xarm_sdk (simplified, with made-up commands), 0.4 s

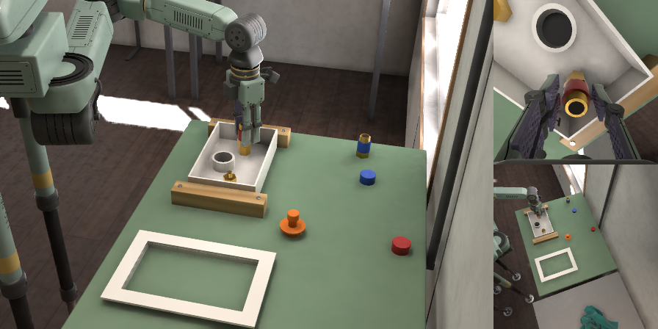R 577 185 65, 0 0 -100, -49 87 0, 41. Base. Camera 555 -1062 827, 2 82 -57, 100 -2 1
arm.set_servo_cartesian([577.4, 184.9, 64.6, -180.0, 0.1, -150.3])
arm.set_gripper_position(288)
base.move(0.0, 0.0, 0.0)

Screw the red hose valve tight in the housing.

arm.set_servo_cartesian([577.4, 184.9, 64.6, -179.9, 0.0, -97.6])
arm.set_gripper_position(5)
base.move(0.1, 0.0, 0.0)
